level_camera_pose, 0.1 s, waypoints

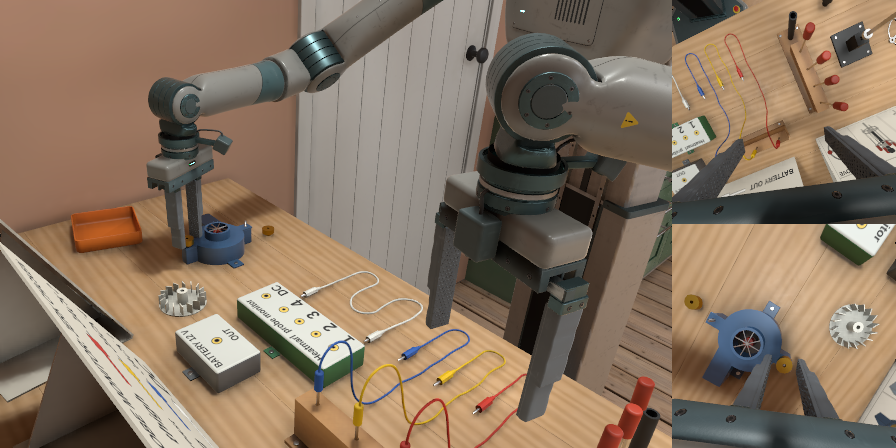R -253 538 962, 1 100 0, -42 0 -91, 40. L 158 360 435, 0 100 0, 45 0 -89, 128. Base. Camera 1396, 2 46 89, 100 -5 0
R437635490501600500458500409040 L540590359500600500545500411128 B500500500

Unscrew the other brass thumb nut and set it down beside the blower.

R437636490500600500457500410000 L539590359
